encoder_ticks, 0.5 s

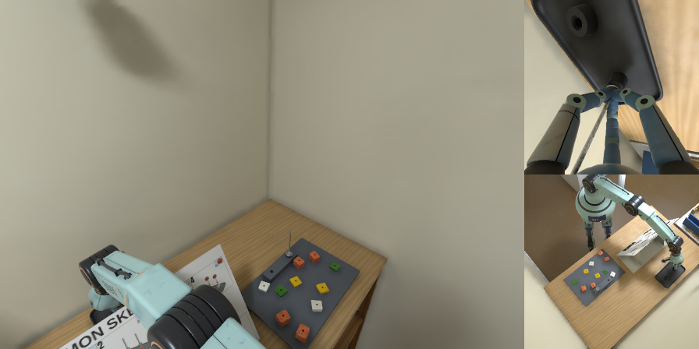R joints -41 70 37 -4 47 -116, 597 530 58, 30 25 -92, -90 38 -19, 0, tips 0 -9 147, 5 5 146, -6 5 145. Torso joints 317. Base. Camera 57 190 738, 87 -19 -47, -21 -98 0
1578,2849,2465,2001,2579,728,0,0,-9,147,5,5,146,-6,5,145,317,0,0,2048

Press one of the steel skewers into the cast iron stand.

1577,2846,2457,2002,2589,727,0,0,-6,145,5,-1,143,-4,-3,144,317,0,0,2048
